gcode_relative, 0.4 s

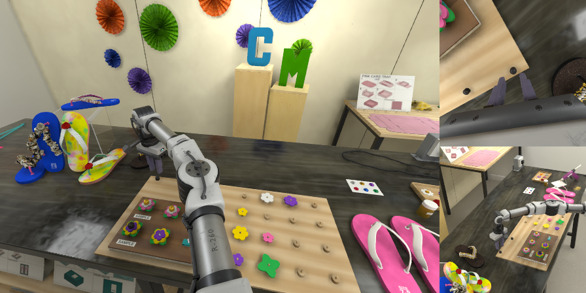R 754 481 65, 0 -1 -100, 16 99 -1, 30. Base. Camera 254 30 555, 80 29 -53, 34 -94 0

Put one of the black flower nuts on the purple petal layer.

G91 G1 X0.0 Y-0.2 Z-5.3
